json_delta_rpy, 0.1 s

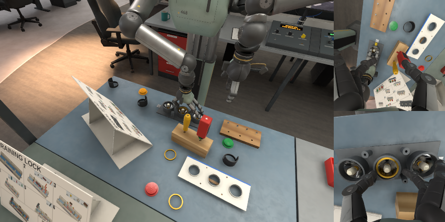R 373 82 59, -8 0 -100, 0 100 0, 59, tips 0 -38 145, 23 99 132, 0 38 146, -23 99 132. L 447 278 315, -1 -1 -100, 97 26 -1, 58, tips 0 38 145, 23 -103 129, 0 -38 147, -23 -101 131. Base. Camera 1024 277 759, -62 -28 -73, -44 90 2

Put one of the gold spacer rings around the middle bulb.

{"right": {"position": {"x": -0.4, "y": -1.2, "z": 7.1}, "grip": 0.54, "thumb": {"thumb_x": 0.0, "thumb_y": 2.0, "thumb_z": -0.3}, "middle": {"middle_x": 0.0, "middle_y": -0.9, "middle_z": -0.4}}, "left": {"position": {"x": 7.9, "y": -6.3, "z": -3.8}, "rotation": {"roll": 0.0, "pitch": 0.0, "yaw": 2.0}, "grip": 0.50}}
